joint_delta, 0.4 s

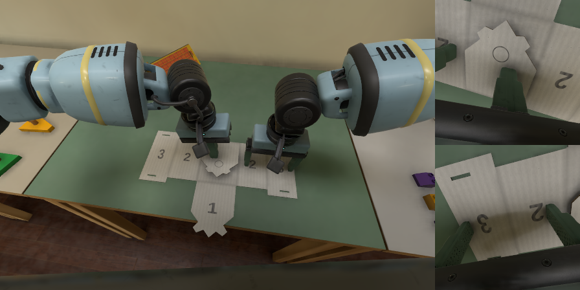R joints -44 146 64 115 92 -68 88, 454 -143 14, 0 0 -100, 17 98 0, 101. L joints 124 18 -100 97 -87 69 -113, 485 -3 24, -3 -19 -98, 18 96 -20, 0. Torso joints 301. Base. Head -2 55. Camera 217 -3 441, 57 -2 -82, -4 -100 0

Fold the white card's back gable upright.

R495505494495496499507501 L508502506505506507502501 B500500500
